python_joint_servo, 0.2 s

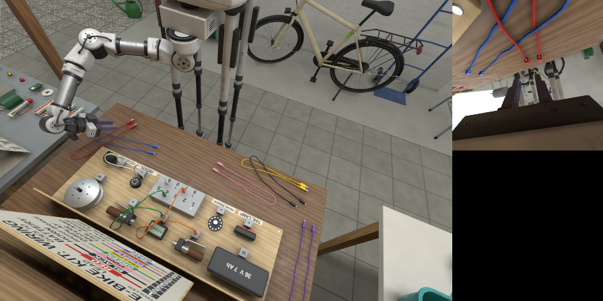R joints 66 99 -117 83 -47 111 -147, 576 -214 883, -74 33 -58, -40 -91 0, 30. Torso joints 641. Base. Camera 973 469 1658, -54 -16 -83, -40 91 9
arm.servo_j([1.159, 1.726, -2.045, 1.440, -0.816, 1.932, -2.559])
arm.gripper.move(0.030)
torso.move(0.641)
base.move(0.000, 0.000, 0.000)

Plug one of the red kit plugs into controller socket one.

arm.servo_j([1.153, 1.714, -2.065, 1.437, -0.829, 1.919, -2.568])
